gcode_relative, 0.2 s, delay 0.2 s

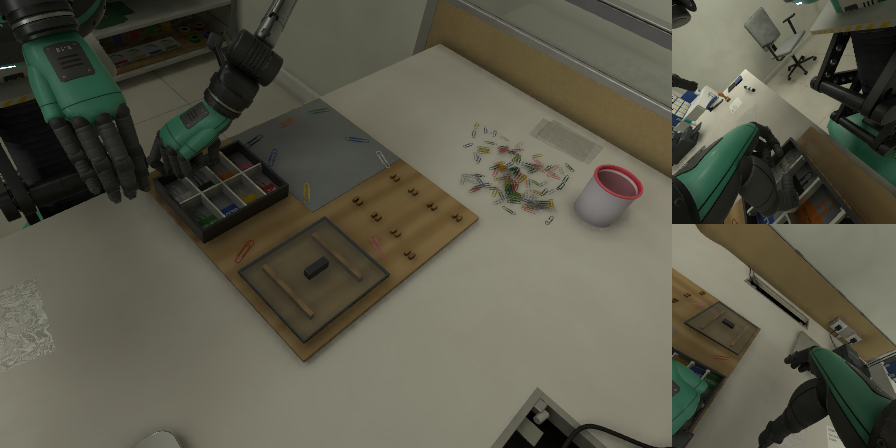R 430 9 207, 0 0 -100, 100 0 0, 96, tips 15 -12 123, 21 106 124, 4 106 125, -13 107 122, -28 104 102. L 351 128 52, 0 -4 -100, 16 99 -4, 16, tips 17 -24 107, 17 -68 108, 6 -44 69, -10 -40 61, -22 -40 55. Camera 892 -104 609, -43 49 -75, 64 76 13

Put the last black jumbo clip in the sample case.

T2 G91 G1 X-10.0 Y31.9 Z-0.9 A0.3 B0.1 C-15.8 S17.1
T2 M100 (little) 0.6 0.2 0.9
